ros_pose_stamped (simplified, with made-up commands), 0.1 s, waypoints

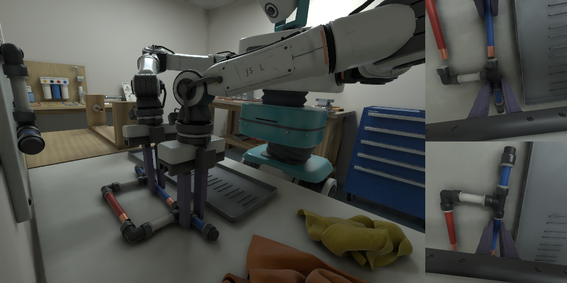R 482 -98 17, 2 18 -98, -100 8 0, 14. L 490 62 16, 0 0 -100, -100 0 0, 25. Base. Camera 715 339 282, -68 -68 -27, -72 69 5
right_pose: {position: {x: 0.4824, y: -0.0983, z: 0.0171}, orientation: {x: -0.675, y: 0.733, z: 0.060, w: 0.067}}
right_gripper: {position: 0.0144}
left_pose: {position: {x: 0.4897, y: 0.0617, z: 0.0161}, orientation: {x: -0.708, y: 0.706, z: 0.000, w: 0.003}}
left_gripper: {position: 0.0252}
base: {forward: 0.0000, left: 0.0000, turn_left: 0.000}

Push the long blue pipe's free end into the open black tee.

right_pose: {position: {x: 0.4824, y: -0.0986, z: 0.0169}, orientation: {x: -0.674, y: 0.733, z: 0.062, w: 0.062}}
right_gripper: {position: 0.0001}
left_pose: {position: {x: 0.4886, y: 0.0616, z: 0.0161}, orientation: {x: -0.707, y: 0.708, z: 0.000, w: 0.003}}
left_gripper: {position: 0.0004}
base: {forward: -0.0001, left: 0.0000, turn_left: 0.000}
